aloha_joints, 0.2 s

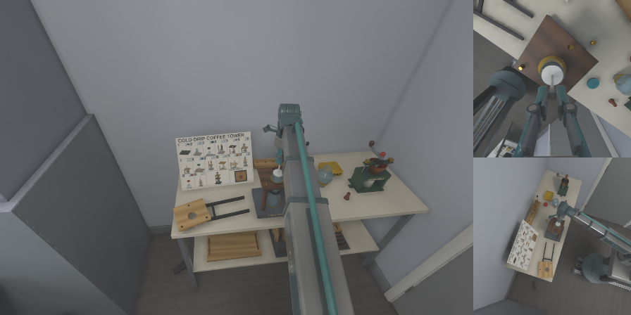R joints 9 101 115 118 0 -102 -50, 720 -112 321, 0 0 -100, 65 -76 0, 12. Torso joints 701. Camera 40 160 921, 76 -9 -64, -11 -99 0
[0.165, 1.770, 0.115, 0.118, -0.001, -1.774, -0.868, 0.13, 0.701]

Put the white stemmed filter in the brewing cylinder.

[0.165, 1.763, 0.115, 0.117, -0.001, -1.766, -0.868, 0.06, 0.701]
